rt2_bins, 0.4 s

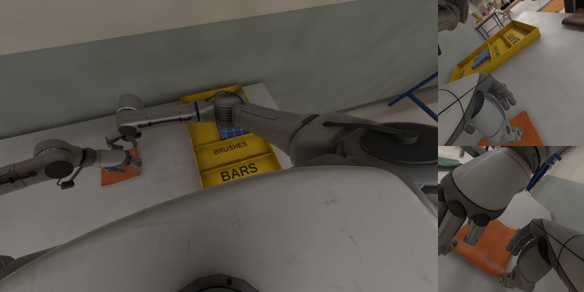R 514 287 863, 0 5 -100, -2 100 5, 41, tips 14 22 134, 25 80 135, 7 80 135, -11 43 71. L 402 285 860, 0 5 -100, -2 100 5, 41, tips 14 -22 134, 25 -79 135, 7 -79 135, -11 -44 71. Base. Camera 114 -16 1462, 41 -14 -90, -31 -95 0

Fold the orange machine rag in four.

0 128 127 106 128 128 128 152 128 128 128 128 128 128 128 128 128 128 128 128 127 127 106 128 129 130 155 128 128 128 128 128 128 128 128 128 128 128 128 128 128 128
